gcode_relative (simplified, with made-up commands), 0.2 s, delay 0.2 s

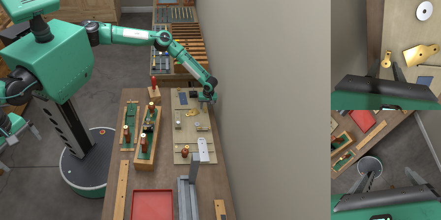R 376 -438 523, 0 0 -100, 0 -100 0, 110. L 727 426 24, -1 0 -100, -92 -38 1, 40. Base. Camera 931 -551 1116, -30 58 -76, 90 45 -1

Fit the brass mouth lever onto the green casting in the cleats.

T2 G91 G1 X0.4 Y0.7 Z7.5 A0.0 B0.1 C0.1 S20.5
